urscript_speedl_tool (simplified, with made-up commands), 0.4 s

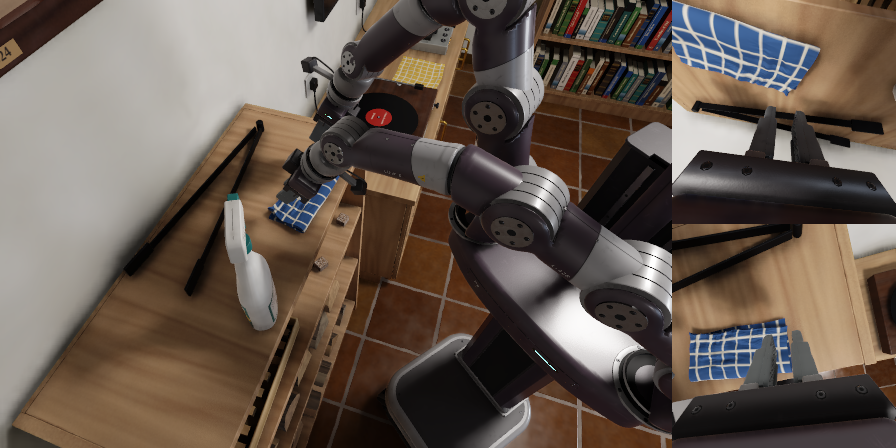R -42 631 699, -39 91 16, 39 0 92, 22. L -101 631 530, -51 82 25, -38 5 -92, 22. Camera 1032, -1 82 58, 100 1 0

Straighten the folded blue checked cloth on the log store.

right: speedl(in_tool([0.001, 0.000, 0.013, 0.00, 0.00, 0.00]), a=5)
right: rq_move(196)
left: speedl(in_tool([-0.002, 0.000, 0.018, 0.02, -0.04, -0.01]), a=5)
left: rq_move(194)
